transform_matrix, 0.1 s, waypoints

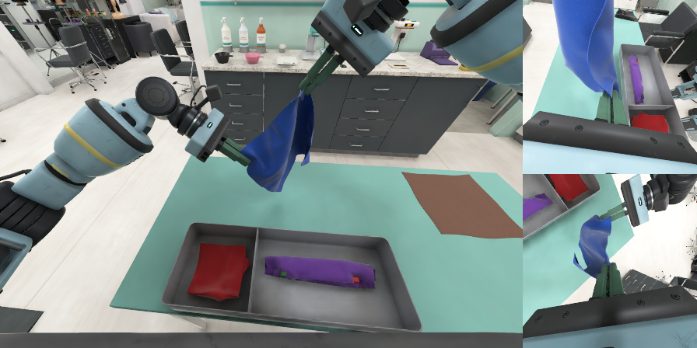R 539 -88 1213, 24 48 -84, 34 77 54, 2. L 508 38 1057, -15 -77 -62, -97 25 -8, 2. Base. Head 0 46. Camera 178 0 1348, 70 0 -72, 0 -100 0
right matrix: -0.912 0.335 0.237 0.539 0.410 0.774 0.483 -0.088 -0.022 0.538 -0.843 1.213; gripper: 0.002
left matrix: -0.213 -0.966 -0.146 0.508 -0.583 0.245 -0.775 0.038 0.784 -0.080 -0.615 1.057; gripper: 0.002
base: 0.000 0.000 0.000
head: -0.001 0.801

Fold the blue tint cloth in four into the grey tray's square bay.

right matrix: -0.821 0.511 0.253 0.534 0.565 0.669 0.482 -0.080 0.077 0.539 -0.839 1.209; gripper: 0.003
left matrix: -0.210 -0.973 -0.095 0.508 -0.709 0.219 -0.671 0.076 0.674 -0.073 -0.735 1.079; gripper: 0.003
base: 0.000 0.001 0.000
head: -0.006 0.800
